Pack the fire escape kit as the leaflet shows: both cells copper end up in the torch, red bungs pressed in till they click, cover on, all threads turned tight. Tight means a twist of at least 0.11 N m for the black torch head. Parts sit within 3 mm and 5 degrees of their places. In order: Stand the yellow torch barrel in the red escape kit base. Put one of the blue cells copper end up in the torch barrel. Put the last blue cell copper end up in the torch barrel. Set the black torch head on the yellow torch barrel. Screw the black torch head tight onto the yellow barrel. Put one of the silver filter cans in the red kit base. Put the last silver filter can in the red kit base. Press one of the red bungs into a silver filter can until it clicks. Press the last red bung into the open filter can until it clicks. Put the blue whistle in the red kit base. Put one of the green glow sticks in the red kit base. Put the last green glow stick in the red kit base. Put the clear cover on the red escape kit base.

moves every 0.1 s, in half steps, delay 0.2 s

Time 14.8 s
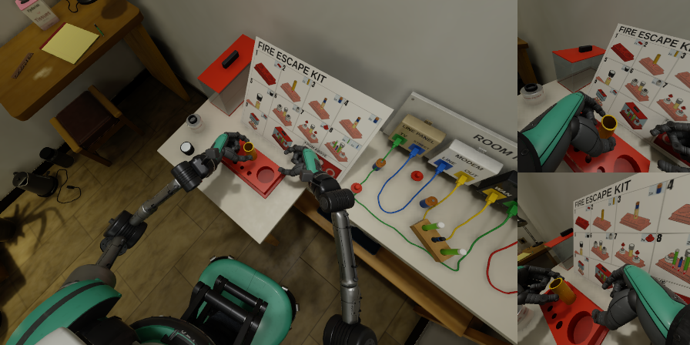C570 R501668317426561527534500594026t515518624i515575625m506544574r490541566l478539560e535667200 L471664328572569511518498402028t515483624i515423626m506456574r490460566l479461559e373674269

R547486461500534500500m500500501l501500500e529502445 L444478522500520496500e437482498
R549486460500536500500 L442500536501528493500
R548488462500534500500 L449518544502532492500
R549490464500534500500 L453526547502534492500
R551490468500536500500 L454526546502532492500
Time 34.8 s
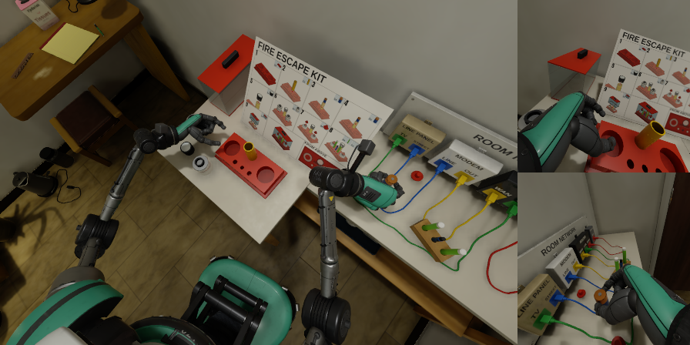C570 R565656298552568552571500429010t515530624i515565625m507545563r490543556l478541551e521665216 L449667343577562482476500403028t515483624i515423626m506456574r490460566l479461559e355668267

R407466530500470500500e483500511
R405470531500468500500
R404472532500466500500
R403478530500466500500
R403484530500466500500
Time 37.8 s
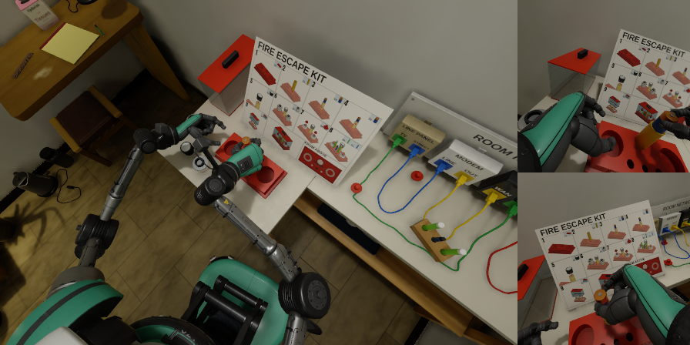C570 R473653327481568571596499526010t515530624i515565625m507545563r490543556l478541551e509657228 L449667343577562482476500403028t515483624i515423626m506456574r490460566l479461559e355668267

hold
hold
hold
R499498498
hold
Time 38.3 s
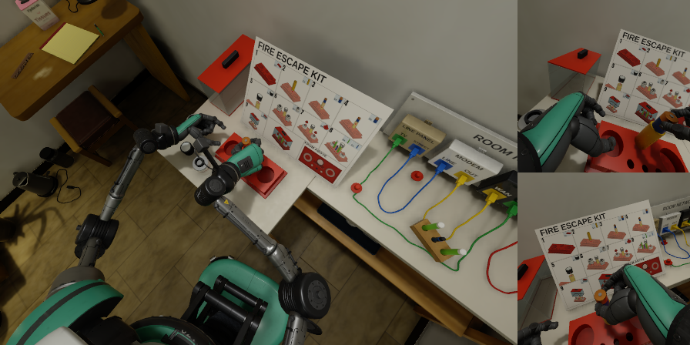C570 R473653327481567571596499526010t514530624i515565625m507545563r490543556l478541551e509657228 L449667343577562482476500403028t515483624i515423626m506456574r490460566l479461559e355668267

hold
hold
R500508500501500502500
R500518500
R500522500499500503500
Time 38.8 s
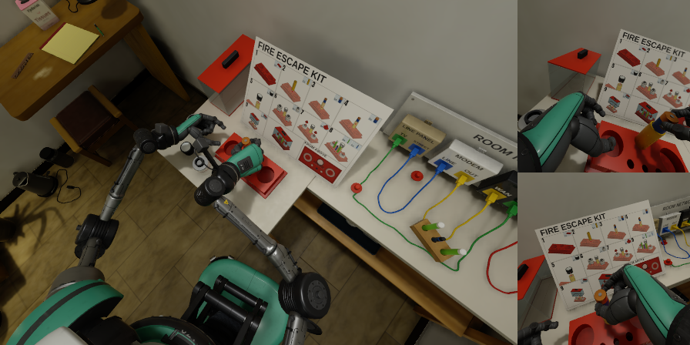C570 R473653327480567571596500526010t514530624i515565625m507545563r490543556l478541551e509657227 L449667343577562482476500403028t515483624i515423626m506456574r490460566l479461559e355668267

R500520500499500503500t502512497i502488497
R500512500t501504499i501496499
Rt500499500i500501500
Rt500499500i500501500
Rt500498500i500501500
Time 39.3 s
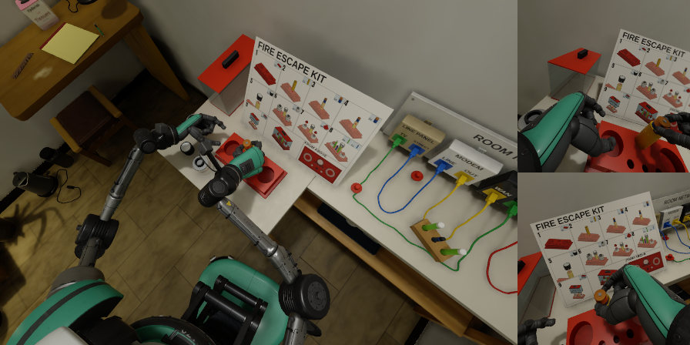C570 R473657328480567571596501526012t514529624i515566625m507545563r490543556l478541551e509659226 L449667343577562482476500403028t515483624i515423626m506456574r490460566l479461559e355668267

Rt500498500i500502500
Rt500494500i500505500m500499502r500499502l500499502
Ri500504500m500499506r500498504
Rt501495500i500503500m500498507r500497505l501498505
Rm499499507r500499506l501499503
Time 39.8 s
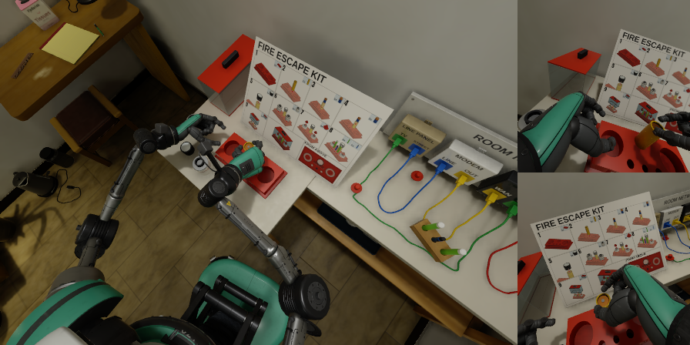C570 R473657327479567571596501526019t514523624i515571625m507544565r490542558l478541553e509659226 L449667343577562482476500403028t515483624i515423626m506456574r490460566l479461559e355668267

Rm499500505
Rm500501504r500501503l500500502
Rm500500502r500500502
Rr500500502
Rm500500501l500500502
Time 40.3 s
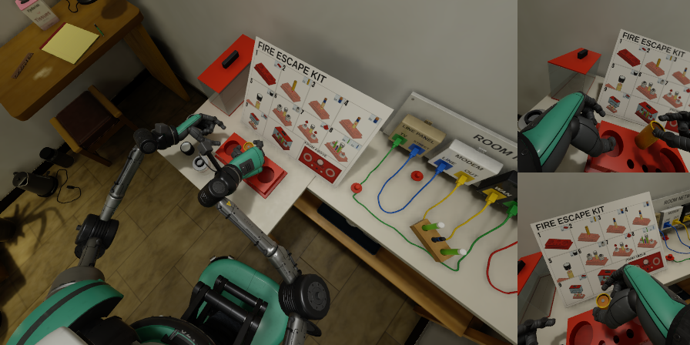C570 R473657327480567571596501526022t515521624i515572625m506543573r490541564l478539557e509659226 L449667343577562482476500403028t515483624i515423626m506456574r490460566l479461559e355668267

R500496496 L497498499500498500500t500502500i500498500
R506478481 L482500496498492501500t500508500i500492500
R514462463501498502500t500496500i500504500l501500501 L465500490498482501500t500510500i500491500
R534470445501490502500e555510468 L447500483499474503500
R557494433503480501500e582524437 L437498480499468503500
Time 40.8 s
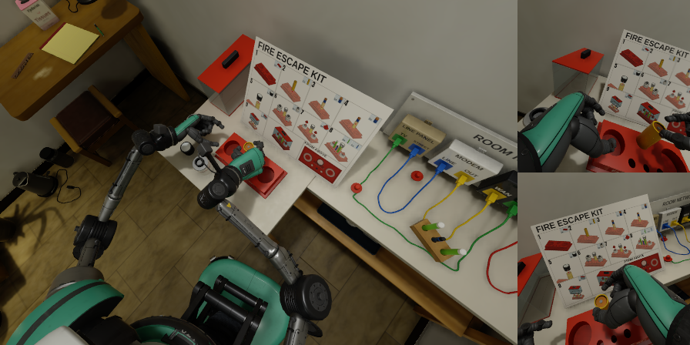C570 R475653324479567571596502527023t515520624i515573625m506543574r490541566l478539559e511659225 L445667342577562486483500401038t515489625i515417626m506456574r490460566l479461559e351668265

R573520430505472502500e595536407 L435500481499466503500
R582538433505468502500e596538384 L437500480499466503500
R583546434505468502500e590528369 L435504481499466503500
R580544433505468502500e579512365 L433506482499466503500
R569538442504472500500e564496376 L433508482499466503500
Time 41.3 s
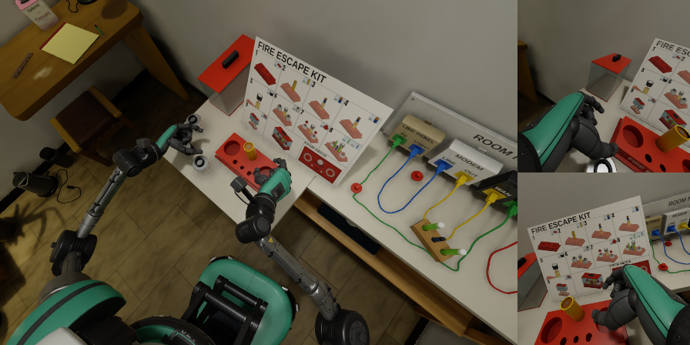C570 R492659306462564567587501549028t515517624i515576625m506543574r490541566l479539560e535667200 L428667338577563510513499401043t515493624i515414626m506456574r490460566l479461559e337667253

R555532454503478501500 L433510482499466503500
R531516474503486501500 L433510482497464504500
R511506492 L433516482497464504500
L435518485499464503500
L440520487499466503500
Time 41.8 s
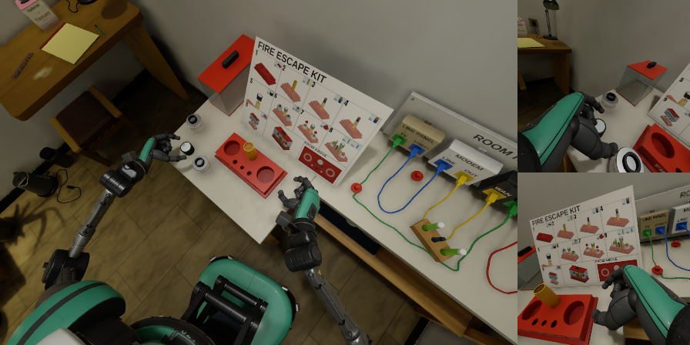C570 R504665296450562561577499563028t515517624i515576625m506543574r490541566l479539560e545666179 L410669334568565533544500410043t515493624i515414626m506456574r490460566l479461559e334672239

R500500500 L467528498499474503500
L494534510498484501500
L504526511498492501500
hold
hold
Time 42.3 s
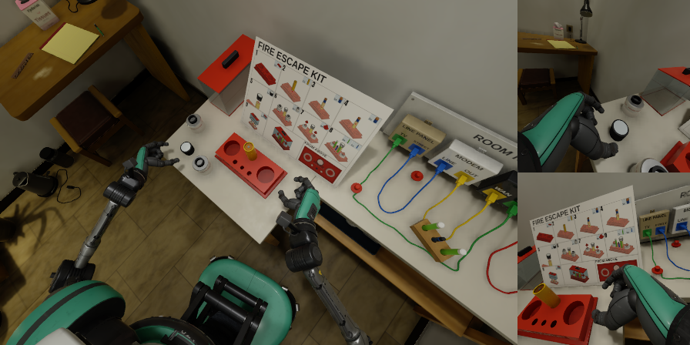C570 R504665296450562561577500563028t515517624i515576625m506543574r490541566l479539560e545666179 L403676334560566545560500420043t515493624i515414626m506456574r490460566l479461559e336677234

R499498498 L500498500
L503502501
L512512509
L523520517t500496500i500502500
L528526519
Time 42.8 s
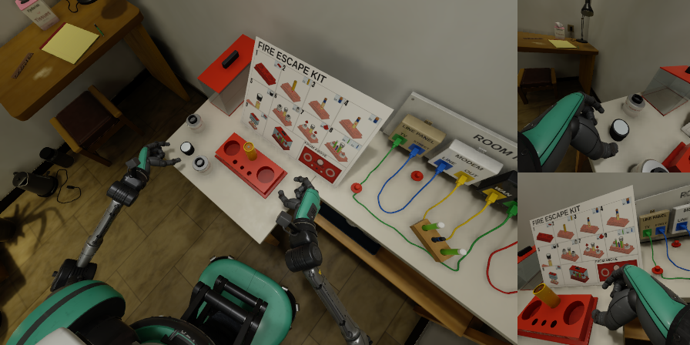C570 R503665296450562561577499563028t515517624i515576625m506543574r490541566l479539560e545666179 L404677335559567545561500420043t515493624i515414626m506456574r490460566l479461559e337677235

L528528519t501490500i501509500m500500499r500499499l500500499e514504522
L526526518t501500500i501500500m500500501r500500501l500501500
L522522515t501492499i501508499m500500499r500500499l500500499
L514514508t500502500i500498500m500500501r500500501l500500501
hold
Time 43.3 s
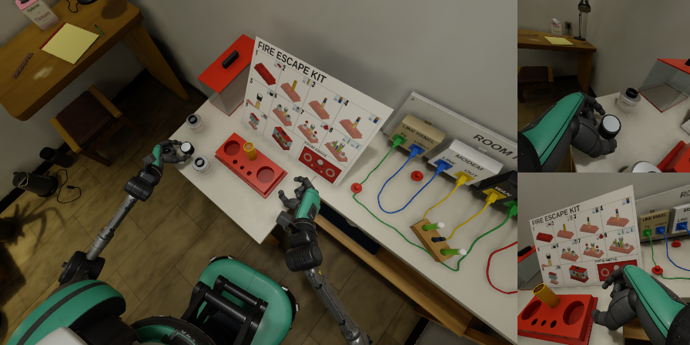C570 R504665296450562561578500563028t515517624i515576625m506543574r490541566l479539560e545666179 L411684340559567545561500420033t516486624i516420625m506456574r490460566l478461559e341679240

Li499496500
Lt499497500i499503500
Lt500495500i500505500
Lt500495500i500505500
Lt500496500i500505500
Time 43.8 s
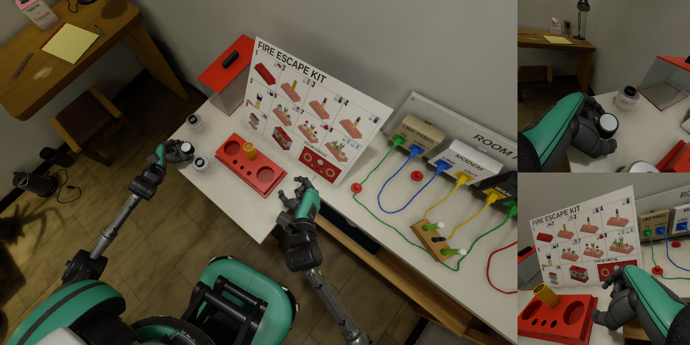C570 R504665296450562561577499563028t515517624i515576625m506543574r490541566l479539560e545666179 L412685340559567545561500420031t515484624i515421626m506456575r490460566l478461560e342679240

Lt500496500i500505500
Lt500496500i500505500
hold
Lt500489498i501512498m500500497r500500498l501500498
Lt501481495i502519495r500500497
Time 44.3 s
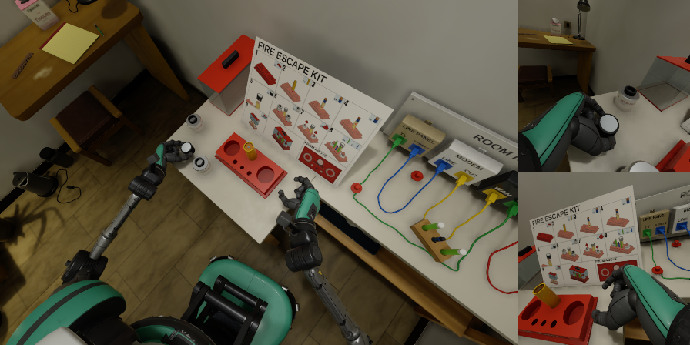C570 R504665296450562561577500563028t515517624i515576625m506543574r490541566l479539560e545666179 L412685340559567545561500420025t515481625i515426626m506456575r490460566l478461560e342679240

Lt502479494i503521494m500500497l501500497
Lt502477494i503523494m500500497r500500497
Lm500500497r500500497l501500497
Lm500500497
Lm500500497r500500497l500500498
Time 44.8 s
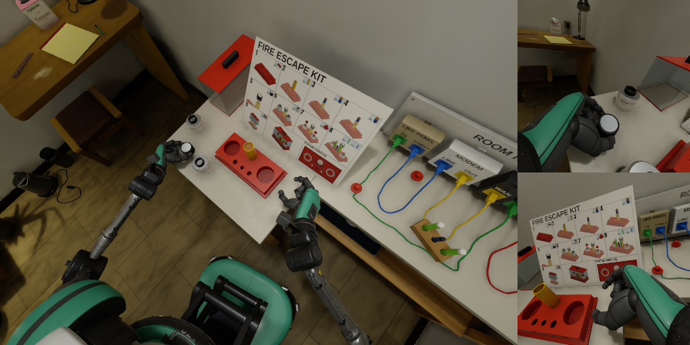C570 R504665296450562561577500563028t515517624i515576625m506543574r490541566l479539560e545666179 L412685340559567545561500420023t515480624i515428625m506456569r491460562l479461556e342679240

Lm500500497l500500498
L500494500m500500497r499500497l500500498
L504474498
L511450496m500499498r500499498l500499498
L539442488498504501500
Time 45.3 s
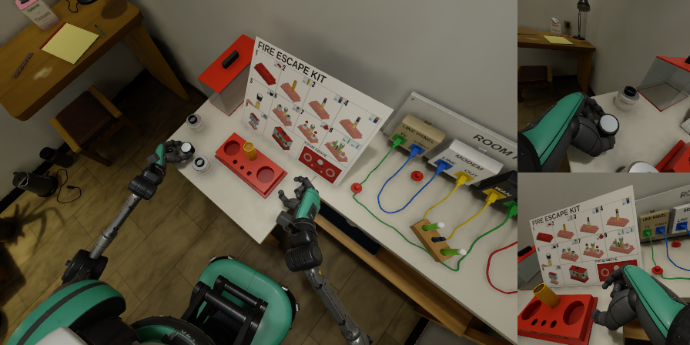C570 R504665296450562561577500563028t515517624i515576625m506543574r490541566l479539560e545666179 L412683340559567545561500420023t515480624i515428625m506456565r490460558l479461553e342679241

L568444479499506503500
L582448475501506502500m500499499r499499499l500499499e546500555
L584448474500506500500e553500555
L584448474500506500500e562500555
L586448474500506500500r500498499l500499500e570498553
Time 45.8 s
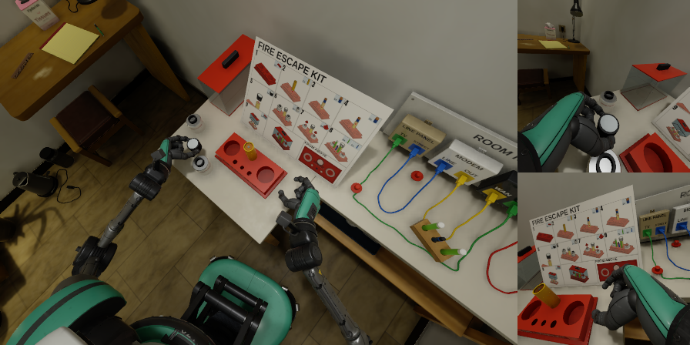C570 R504665296451562561578500563028t515517624i515576625m506543574r490541566l479539560e545666179 L428669335561567543557500418024t515480624i515428625m506455563r490459556l478459551e351679254

L586450474500506500500e574496548
L585452476499506498500e580492545
L589456479499508498500e580488543
L590458481500510500500
L594468488500512500500
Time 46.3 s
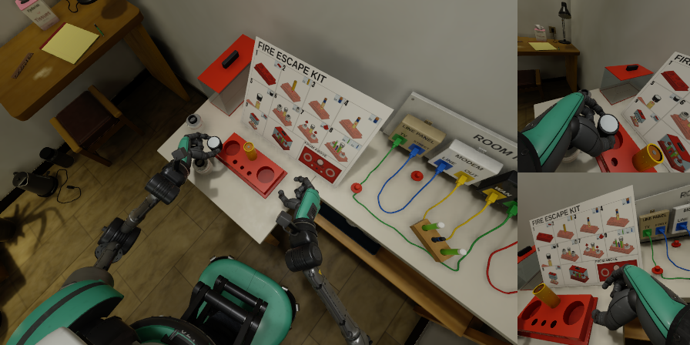C570 R504665296451562561578500563028t515517624i515576625m506543574r490541566l479539560e545666179 L451656329563567539553499415024t515480624i515428625m506454563r490457555l478458551e372677267

L590482494500514500500
L572504499502512499500
L547522502502510499500
L522522502
hold
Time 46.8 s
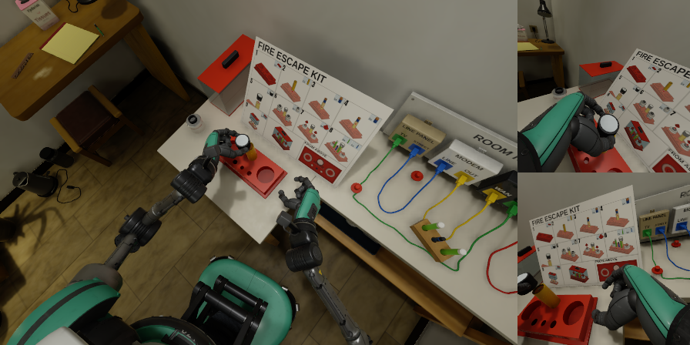C570 R504665296450562561578500563028t515517624i515576625m506543574r490541566l479539560e545666179 L472654327566567533544500410024t515480624i515428625m506454563r490457555l478458551e387675271

hold
hold
hold
L504498503494500510500
L508496507490500519500
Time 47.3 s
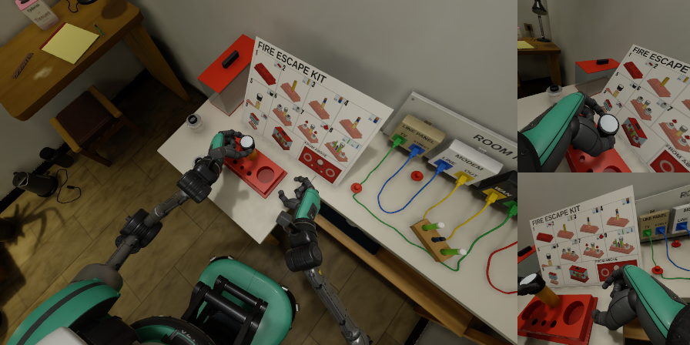C570 R504665296450562561577500563028t515517624i515576625m506543574r490541566l479539560e545666179 L473655327567567532543500410024t515480624i515428625m506454563r490457555l478458551e387675270

L508498507492500518500
L504504503493500513500
L500504500497500506500
L497502499
L496502497
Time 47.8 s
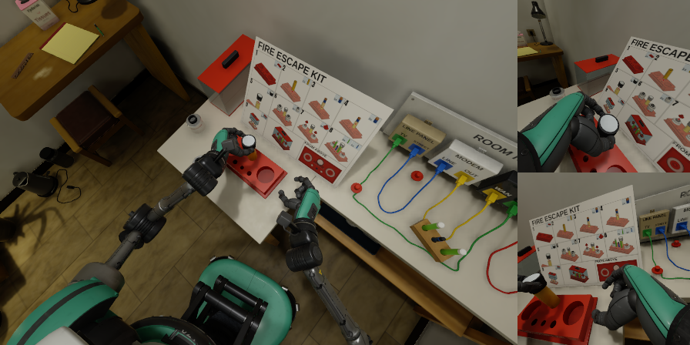C570 R504665296450562561578500563028t515517624i515576625m506543574r490541566l479539560e545666179 L474656328558577527543500410024t515480624i515428625m506454563r490457555l478458551e392671273

L496502497
L496502497504500491500e481508494
L494506497507500485500
L494508497508500482500
L496508497507500485500
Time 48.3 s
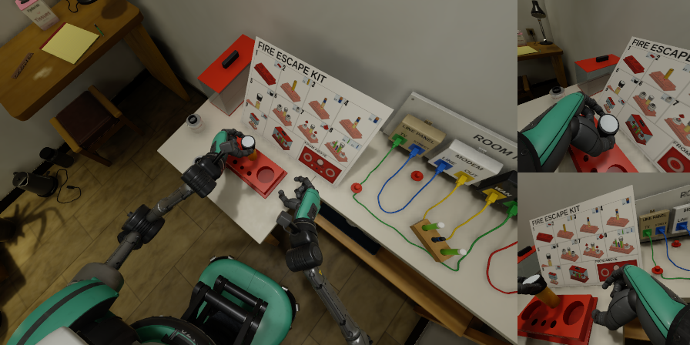C570 R504665296450562561577500563028t515517624i515576625m506543574r490541566l479539560e545666179 L473657328562573529543500410024t515480624i515428625m506454563r490457555l478458551e388673272

hold
hold
hold
hold
hold
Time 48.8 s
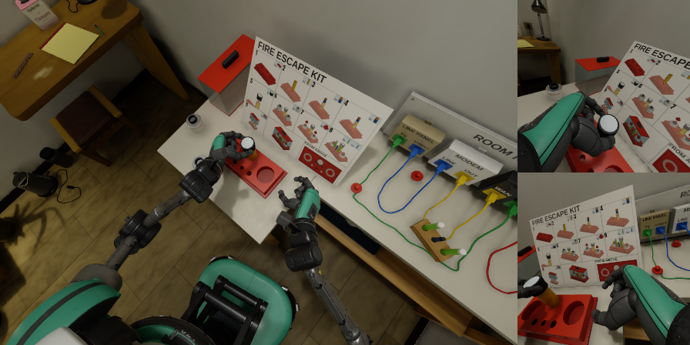C570 R504665296450562561577500563028t515517624i515576625m506543574r490541566l479539560e545666179 L473658328567567532543500410024t515480624i515428625m506454563r490457555l478458551e386676270

hold
hold
hold
hold
R481498515507504505500t500495500i500505500 Lt501488498i501511498
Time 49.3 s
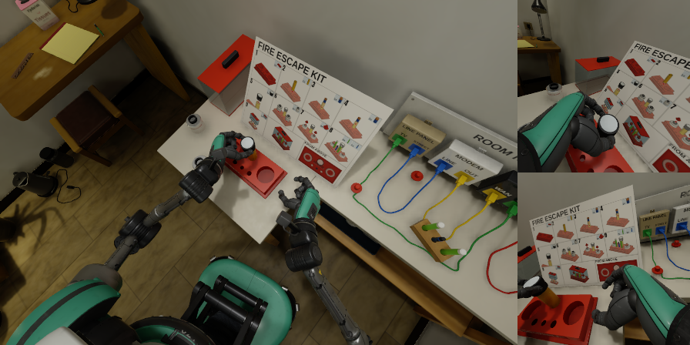C570 R504665296450562561577500563028t515517624i515576625m506543574r490541566l479539560e545666179 L473658328567567532543500410024t515480624i515428625m506454563r490457555l478458551e386676270

R459498534516506512500 Lt501500500i500501500
R441498551522508515500 L498498501t500501500i500499500
R433498557526510518500e439550547 Lt500501500i500499500
R426498561528510521500e428552548 L498496501t500502500i500498500
R428498560527510520500e420550546 L499494498t500502500i500498500
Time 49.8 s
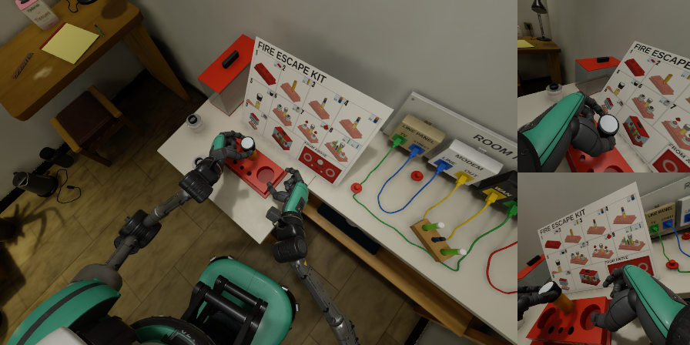C570 R493664306448547572581499559035t515512624i515581625m506543574r490541566l479539560e535675187 L473658328567567532543500410027t515482624i515425625m506454563r490457555l478458551e386676270

R437504555522508515500e426538543 L495484496498500508500t500508500i500492500m500501504r500502504l501502502
R452506549515506510500 L493472495493500517500t500507500m500502507r500501503l500501503
R474506528 L495472496487502526500t500505500m500502507r500502506l501502505
R491502509 L502478499485502531500m500500506
L506484499486504533500m500500504l500500502
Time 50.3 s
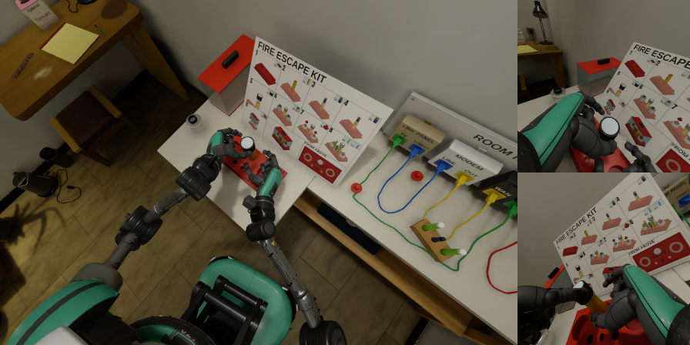C570 R479664320448528581584500554035t515512624i515581625m506543574r490541566l479539560e519683197 L471653327559576528543500410038t515490624i515417625m506457569r490459559l478460554e390671274

L507488501486504533500m500500503r500500502l500500502
L506488503486502533500r500500502
L510490501486502533500r500500502l500500502e532438526
L513490500486504533500r500500502l500500502e501398543
L509492504486502533500r500500502e490380544
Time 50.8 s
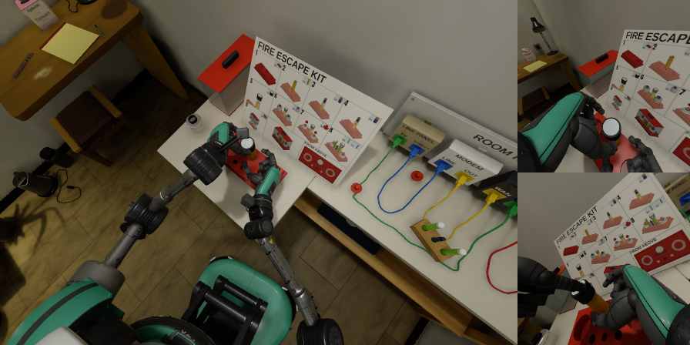C570 R479664320449528581585500553035t515512624i515581625m506543574r490541566l479539560e519683197 L472651327534593515540501408038t515490624i515417625m506457574r490460564l478460558e400658280

L504494507484500534500e500386530
L506496503485502531500e518402515
L506494503488502527500e521424505
L506494503489502522500e524446498
hold
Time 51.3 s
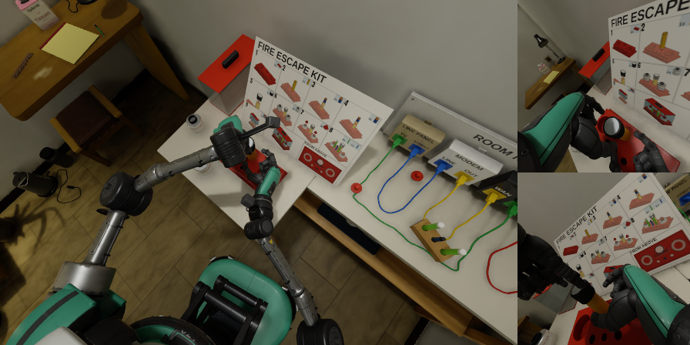C570 R479664320449528581585500553035t515512624i515581625m506543574r490541566l479539560e519683197 L474650327505600503538501408038t515490624i515417625m506457574r490460566l478460559e402631287

hold
L499500498500500500500
hold
R501500502t500504500i500497500
R493504513t500506500i500495500
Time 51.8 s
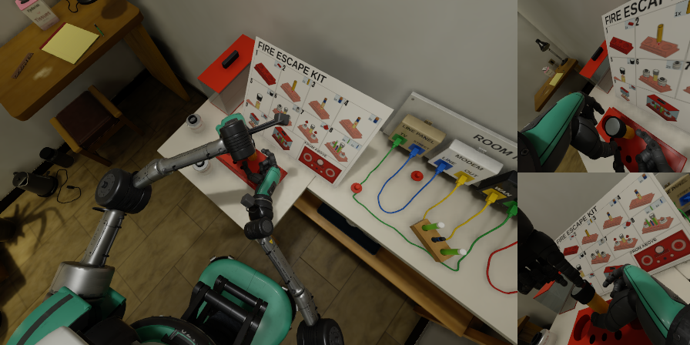C570 R479664320449528581584500553035t515512624i515581625m506543574r490541566l479539560e519683197 L474650328500600500538500407038t515490624i515417625m506457574r490460566l478460559e404627287

R487506526i500495500
R482510533502500499500t500504500i500495500
R482510533i500498500
R482508530t501513498i501487498m500500498r500500498l500500498
R484506525t500503500i500496500m499500500r500499500l500499500e485492522
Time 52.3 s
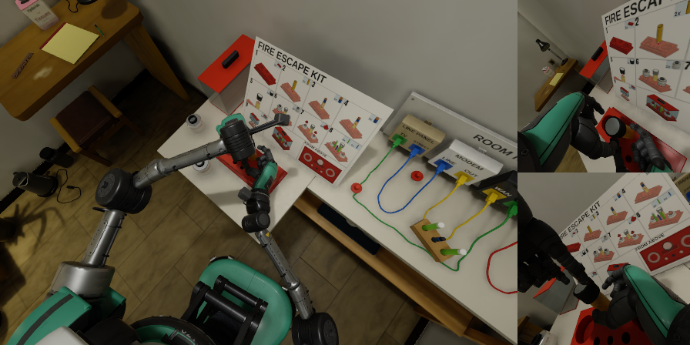C570 R475666327449527581584500554025t515519624i515575625m506543574r490541566l479539560e514683202 L474650328500600500538500407038t515490624i515417625m506457574r490460566l478460559e404627287

R489504517t500502501i500497501m500500501l500500501 L500498500
R493502508t500502500i500497500m500500501r500500501l500500501
R497500504t501517496i502483496m500500498r500501498l500501498
R497500504t503530490i504471489m500500497r500500497l501500497
R497498504t503530488i504473488m500500497r500500497l501500497
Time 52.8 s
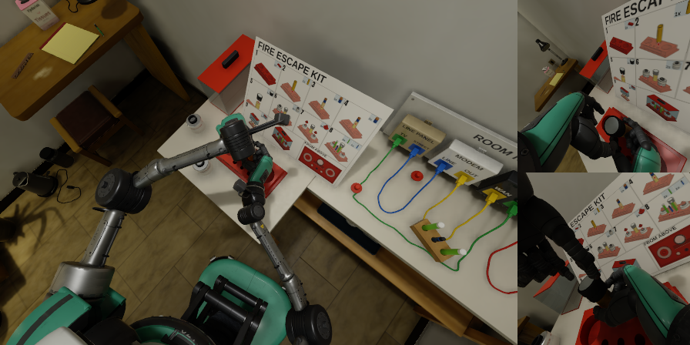C570 R473667331449527581585500553011t515528623i516564624m506543573r490540565l479539559e512681205 L474650328500600500538500407038t515490624i515417625m506457574r490460566l478460559e404627287

R497498504t503530489i505474489m500500497r500500497l501501497
Rt502529488m500500497r500500497l501500498
R498496501m500500497r500500497l500500498
Rm500500497r500500497l500500498
Rt502527489m500501498l500500498
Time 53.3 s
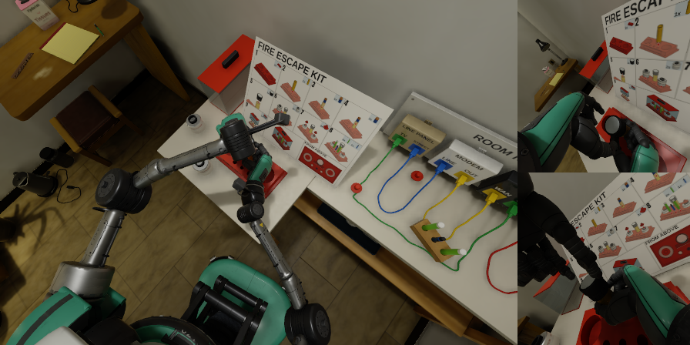C570 R472667332449527581585500553004t516532623i516558623m506545565r490540560l479539555e511681206 L474650328500600500538500407038t515490624i515417625m506457574r490460566l478460559e404627287

hold
Ri504479490r500501498l500501498
L500502500t500497500i500503500
L503510501e498498501
Rr499501499l500501499 L505522502t501490499i501509499m500500498r500500498l501500499e498496501
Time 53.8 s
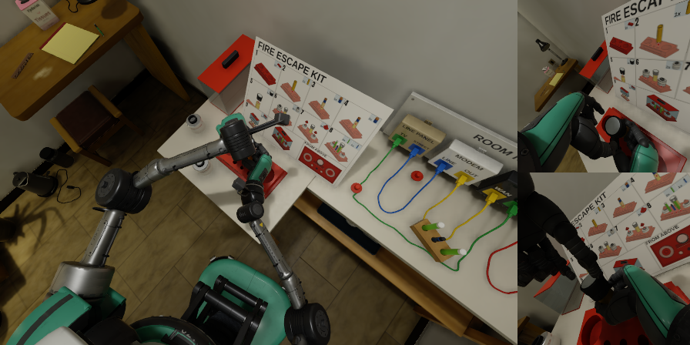C570 R472667332449527581585500553004t516533623i517557623m506546563r490541557l479541552e511681206 L474650328500600500538500407038t515490624i515418625m506457574r490460566l478460559e404627287

L504530503t501500500i500501500m500500501r500501500l501501500e494498501
L500530500t500492499i501508499m500500499r500500499l501500499e494504501
Rr500502499 L499520498t500502500i500497500m500500501r500500501l500500501
hold
Li500495501
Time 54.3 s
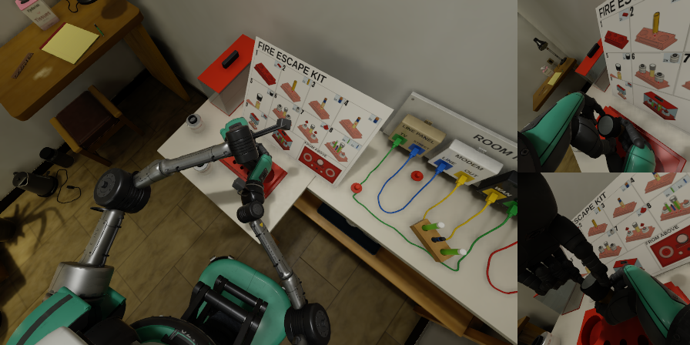C570 R472667332449527581585500553003t516533623i517557623m506546563r490542556l478542551e511681206 L475657328500600500538500407027t515482624i515425625m506457573r490460565l479461559e403628287

Li500498500
Lt500497500i500503500
L499498498500502500500t500494501i500505500
L501498497500504500500i500505500
Lt500496500i500505500
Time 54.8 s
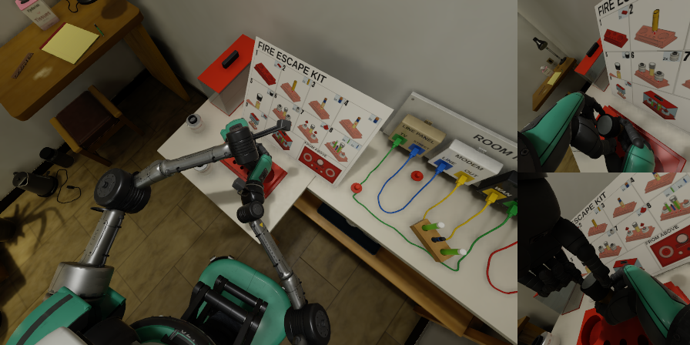C570 R472667332449527581585500553003t516533623i517557623m506546563r490543556l478542551e511681206 L475657328500600500537500407028t515483624i515423625m506457574r490460566l479461560e403628287

L501500497500502500500t500499500i499500500
L499500498500504500500t500495499i501505499l500500499
Lt500490498i501511498m500500497r500500497l500500497
L499498498500502500500t501486497i502515497l501500497
L499498498500508500500m500500497r500500497
